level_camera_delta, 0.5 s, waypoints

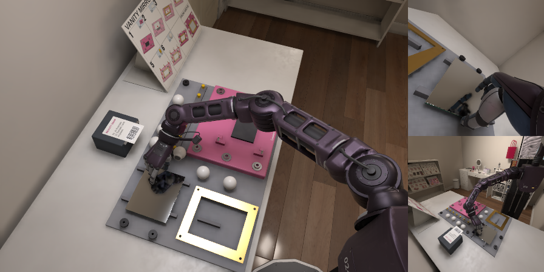R -102 902 482, -10 98 -15, -54 -18 -82, 38, tips 12 5 105, 13 74 105, 5 37 62, -8 34 56, -18 33 50. Base. Camera 943, 3 82 57, 100 -4 0

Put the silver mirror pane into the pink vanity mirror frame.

R491480467528493486475t500517500i500479500m500500500r500500500l500500500 B500500500
